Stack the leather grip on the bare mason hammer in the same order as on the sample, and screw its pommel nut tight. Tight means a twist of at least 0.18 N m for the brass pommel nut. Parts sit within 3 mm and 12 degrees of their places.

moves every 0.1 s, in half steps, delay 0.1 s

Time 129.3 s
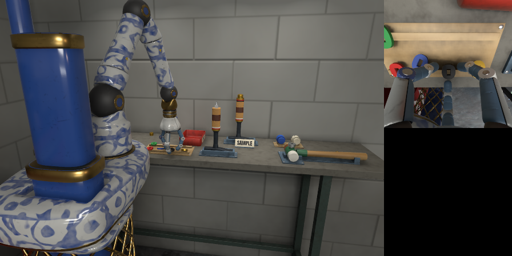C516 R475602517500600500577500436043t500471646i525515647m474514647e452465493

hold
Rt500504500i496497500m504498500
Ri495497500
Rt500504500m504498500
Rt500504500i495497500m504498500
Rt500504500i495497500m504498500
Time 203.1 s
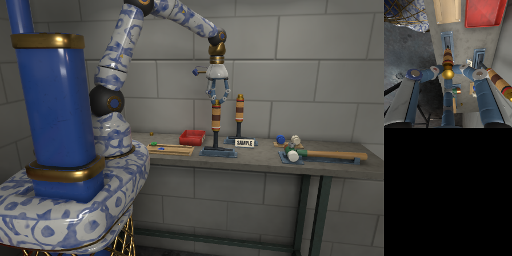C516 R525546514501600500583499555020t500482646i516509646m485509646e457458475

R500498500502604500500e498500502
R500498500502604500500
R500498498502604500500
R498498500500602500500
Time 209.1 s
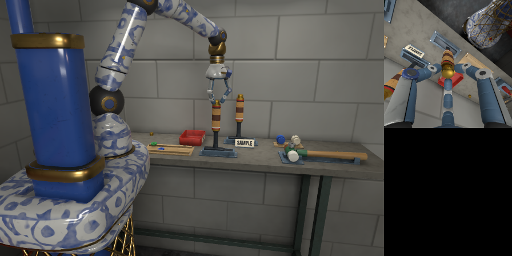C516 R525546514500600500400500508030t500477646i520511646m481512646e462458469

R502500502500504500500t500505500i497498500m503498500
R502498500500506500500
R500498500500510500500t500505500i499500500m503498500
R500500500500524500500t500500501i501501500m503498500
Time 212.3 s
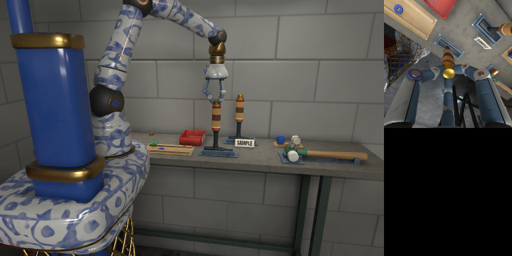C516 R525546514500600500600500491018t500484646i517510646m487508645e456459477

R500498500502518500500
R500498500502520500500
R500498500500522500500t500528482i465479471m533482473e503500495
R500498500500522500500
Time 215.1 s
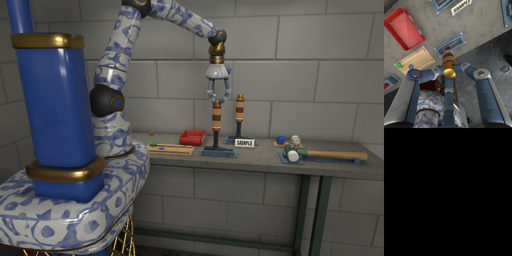C516 R525546514500600500531500405019t500484646i518509646m488510645e455459480

R500498500500522498500
R500498500500520498500
R500498500500516500500i461484469m529477473
R502498500500512500500
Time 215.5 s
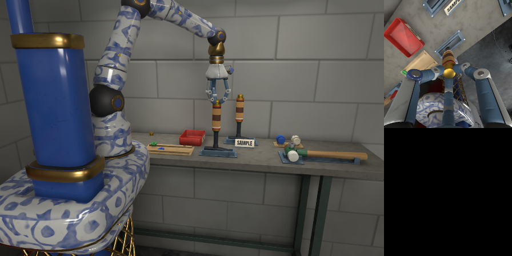C516 R525546514501600500517500401019t500484646i518510646m488510645e454459480

R500498500500508500500
R500498500500508500500
R500500500500498500500
hold
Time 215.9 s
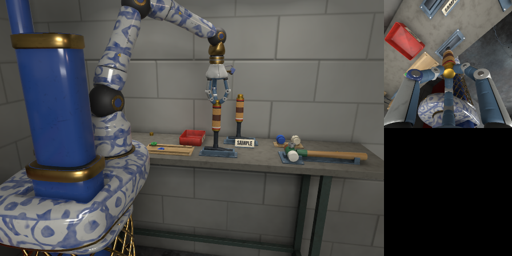C516 R525546514500600500514500401019t500484646i517510646m487509645e454459480

hold
hold
hold
R502498500500506500500
R502498500500510500500
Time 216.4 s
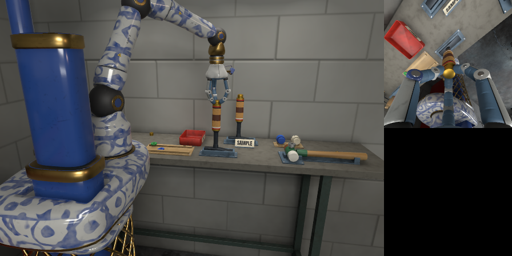C516 R525546514500600500513500401019t500484646i517510646m487509645e454459481

R500500500500510500500
R500500500500512500500
R500498500500512500500t501527483i461484469m529476473
R500498500500512500500
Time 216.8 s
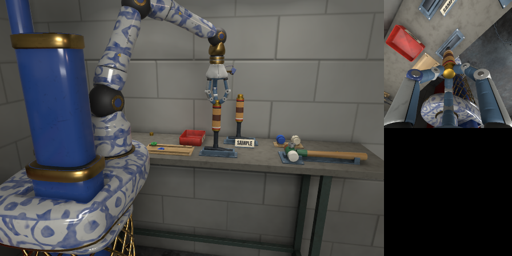C516 R525546514500600500506500400019t500484646i517510646m487509645e454460481

R500500500500510500500
hold
R500498500500504500500
R500498500500506500500
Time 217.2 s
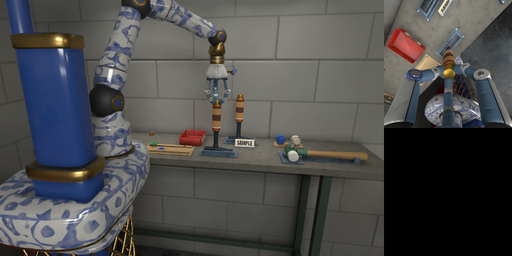C516 R525546514500600500501500400019t500484646i517510646m487509645e454460481

hold
R500500500500504498500
R500500500500506498500
R500498500500506500500
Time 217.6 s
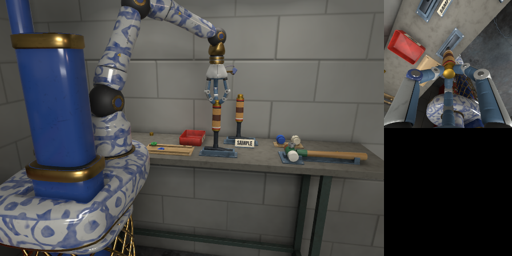C516 R525546514501600500498500400019t500484646i517510646m487509645e454459481

Rt501527483i460485468
R502498498500504500500
R500498498500506500500
R500500500500506500500
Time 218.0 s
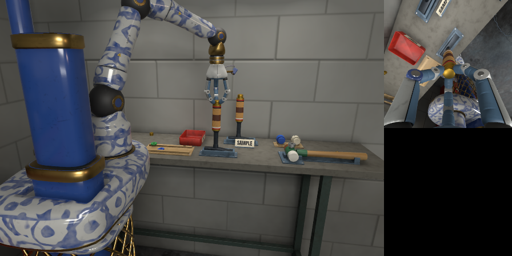C516 R525546514500600500496500400019t500484646i517510646m487509645e454460481

R500500500500506500500
R500498500
R500498500500504500500
R500498500500506500500
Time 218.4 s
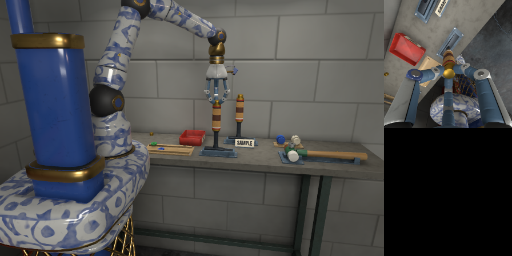C516 R525546514500600500493500400019t500484646i517510645m487509645e454460481

R500498500500506500500
R500498500500506500500
R500498500500508500500
R500498500500510500500
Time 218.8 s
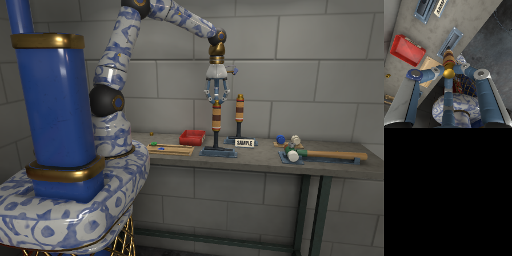C516 R525546514500600500489500401019t500484646i517510645m487509645e454460482

R500498500500510500500
hold
R500500500500498500500
R500500500500496500500
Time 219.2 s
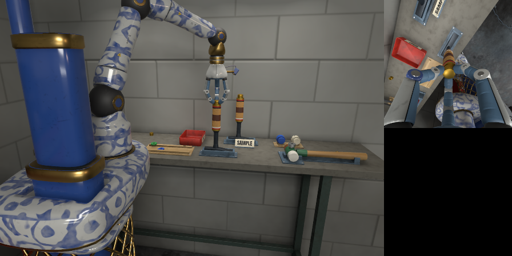C516 R525546514500600500487500401019t500484646i517510645m486509645e454460482

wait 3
Rt500516492i476489485m519486487
Rt500502499i497499499m502498499
Rt500499500i500501500m499500500
Rt500499500i500501500m499500500
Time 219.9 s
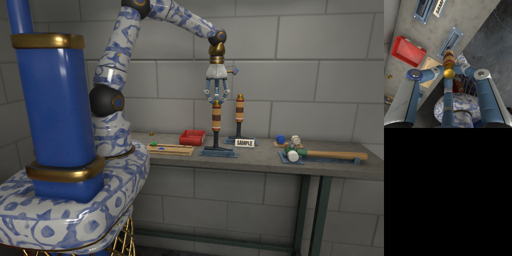C516 R525546514500600500488500401021t500483646i518511646m485510646e454460482

Rt500498500i501501500m499500500
Rt500498500i501501500m499500500
Rt500491500i507504500m492504500
Rt500489500i509505500m488506500
Ri507504500m490505500
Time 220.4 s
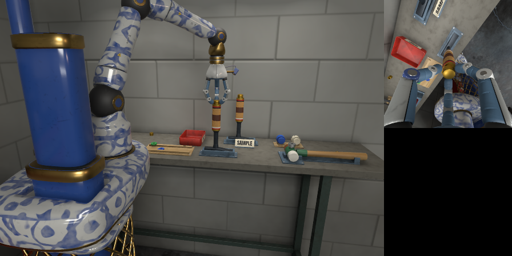C516 R525546514500600500487500401037t500474646i524515646m478513646e454460482

Ri503501500m495502500
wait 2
R500498500
hold
R500496500
hold
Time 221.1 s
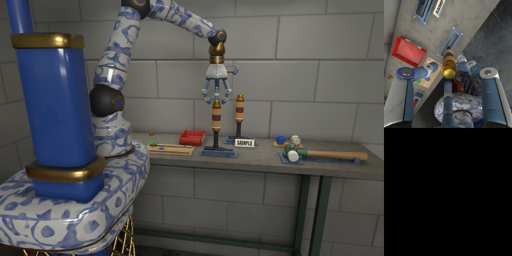C516 R525546514500600500487500401046t500469646i527516646m473516646e454460482

R500496500
R500492500
R500476500
R500450498
